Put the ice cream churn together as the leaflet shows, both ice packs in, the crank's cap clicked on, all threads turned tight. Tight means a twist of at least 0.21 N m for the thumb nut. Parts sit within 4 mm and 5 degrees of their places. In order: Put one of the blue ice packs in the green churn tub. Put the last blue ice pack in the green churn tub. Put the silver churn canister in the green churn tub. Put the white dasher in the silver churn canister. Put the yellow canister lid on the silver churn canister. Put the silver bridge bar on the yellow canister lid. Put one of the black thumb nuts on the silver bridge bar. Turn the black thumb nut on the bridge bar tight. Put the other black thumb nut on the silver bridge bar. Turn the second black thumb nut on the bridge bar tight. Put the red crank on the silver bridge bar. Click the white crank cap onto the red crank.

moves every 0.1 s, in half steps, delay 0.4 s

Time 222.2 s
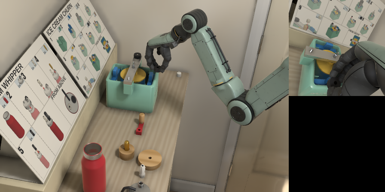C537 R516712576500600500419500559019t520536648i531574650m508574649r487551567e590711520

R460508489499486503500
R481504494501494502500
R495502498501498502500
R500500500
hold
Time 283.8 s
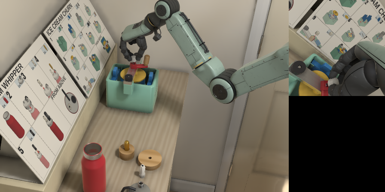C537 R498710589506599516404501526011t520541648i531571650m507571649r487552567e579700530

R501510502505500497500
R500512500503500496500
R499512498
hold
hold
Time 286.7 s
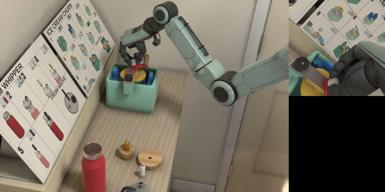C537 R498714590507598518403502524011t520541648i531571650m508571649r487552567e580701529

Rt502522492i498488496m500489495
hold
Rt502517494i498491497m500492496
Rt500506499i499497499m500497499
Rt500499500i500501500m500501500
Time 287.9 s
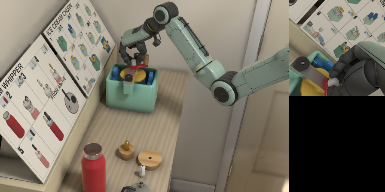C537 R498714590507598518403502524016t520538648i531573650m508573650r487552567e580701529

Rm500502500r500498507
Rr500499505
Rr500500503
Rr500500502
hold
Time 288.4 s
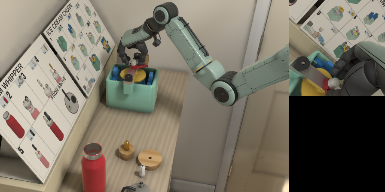C537 R498715590507598518403502524033t519530649i531582650m508583650r487549576e580701529

Rr500500501
hold
R500496500
R500476500
R501454497
R501442493
R501442484498502501500
R499448460495510507500
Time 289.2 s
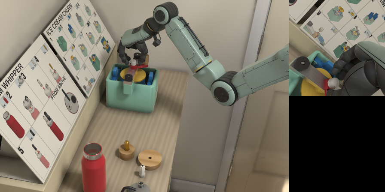C537 R498714590507598518403502524033t519530648i531582650m508582649r487548580e579701529

R501458432492520511500
R502464413489524514500
R501466407488524515500
R500472410489522513500
R501476419490520512500
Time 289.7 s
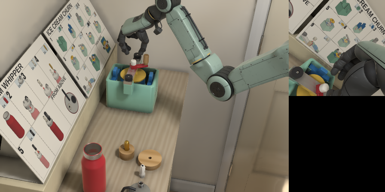C537 R498699583504599516404499529033t519530648i531582650m508582649r487548580e576699528

R502482438491514509500
R501486459494510505500
R501494479
R499500494
hold
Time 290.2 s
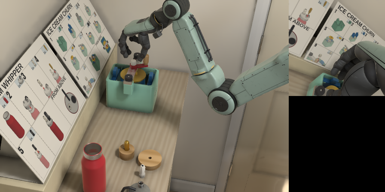C537 R498691559492599507413490549033t519530648i531582650m508582649r487548580e576704517

hold
hold
hold
hold
hold
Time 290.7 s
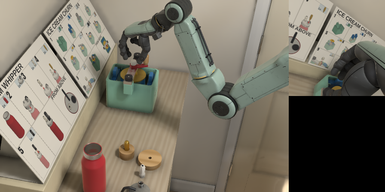C537 R498690555491599506415489552033t519530648i531582650m508582649r487548580e576705516

hold
hold
hold
hold
hold
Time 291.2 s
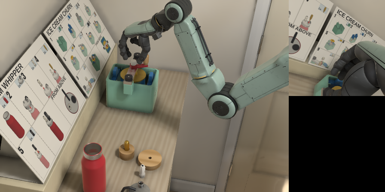C537 R498690555491599506415490552033t519530648i531582650m508582649r487548580e576705516

hold
hold
hold
hold
hold
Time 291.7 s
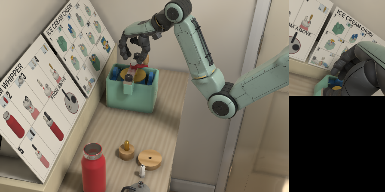C537 R498690555491599506415490552033t519530648i531582650m508582649r487548580e576705516

done
